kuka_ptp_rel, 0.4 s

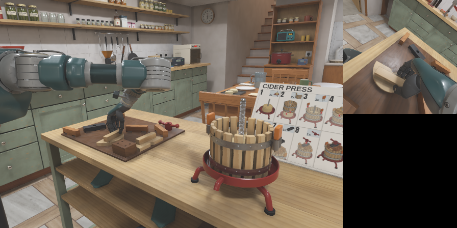R joints 82 71 -100 111 112 -57 -46, 406 -198 52, -18 -5 -98, 20 98 -9, 33, tips 15 24 124, 21 72 125, 4 72 125, -12 72 122, -27 74 109. Torso joints 638. Base. Camera -463 -725 414, 92 27 -28, 27 -96 -3

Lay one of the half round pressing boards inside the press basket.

PTP_REL {A1 -0.13, A2 0.08, A3 -0.04, A4 0.10, A5 -0.10, A6 0.13, A7 -0.03}
GRIP(29.3)
SET_thumb({thumb_x -0.1, thumb_y 3.5, thumb_z 0.0})
SET_index({index_x 0.0, index_y -2.4, index_z 0.0})
SET_middle({middle_x 0.0, middle_y -3.7, middle_z -0.1})
SET_ring({ring_x 0.0, ring_y -3.9, ring_z 0.0})
SET_little({little_x 0.0, little_y -3.8, little_z 0.0})
